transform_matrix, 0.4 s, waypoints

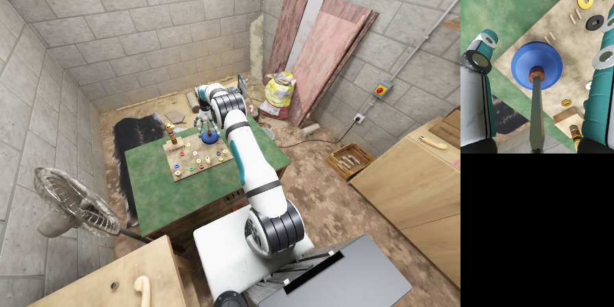R 765 -45 119, -1 -1 -100, 3 100 -1, 158, tips 0 -90 146, 113 -36 129, 52 73 146, -53 72 147, -109 -35 133. Base. Camera 11 156 895, 53 -25 -81, -42 -91 0
matrix: -0.999 0.034 -0.011 0.765 0.034 0.999 -0.006 -0.045 0.011 -0.006 -1.000 0.119; gripper: 0.158; thumb: 0.000 -0.090 0.146; index: 0.113 -0.036 0.129; middle: 0.052 0.073 0.146; ring: -0.053 0.072 0.147; little: -0.109 -0.035 0.133
base: 0.000 0.000 0.000

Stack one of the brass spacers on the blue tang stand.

matrix: -0.999 0.034 -0.011 0.765 0.034 0.999 -0.006 -0.045 0.011 -0.006 -1.000 0.146; gripper: 0.138; thumb: 0.000 -0.075 0.147; index: 0.113 -0.037 0.129; middle: 0.045 0.061 0.147; ring: -0.044 0.062 0.147; little: -0.113 -0.037 0.129
base: 0.000 0.000 0.001
